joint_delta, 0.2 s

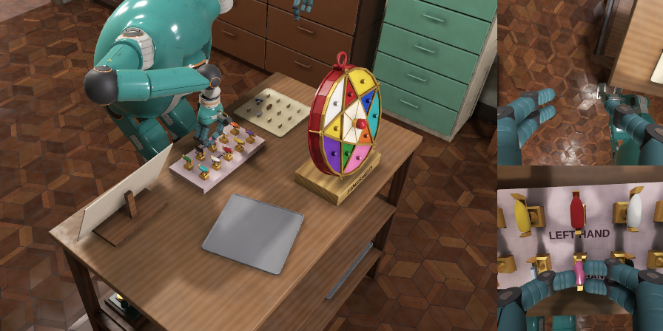R joints 126 94 -97 137 -82 75 -15, 375 -255 56, 1 0 -100, -15 -99 -1, 7, tips 0 -13 129, 12 11 131, -12 11 131. L joints 110 115 -57 121 -62 102 -50, 362 379 211, 0 -1 -100, 2 -100 1, 60, tips 0 39 145, 12 -38 146, -12 -38 146. Torso joints 366. Base. Camera 1063 -1255 1090, -35 64 -68, 87 50 2

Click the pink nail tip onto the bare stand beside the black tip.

R498499500500500500500503t500498500i500502500m500502500 L501500500500500501500501t500501500i500500500m500499500
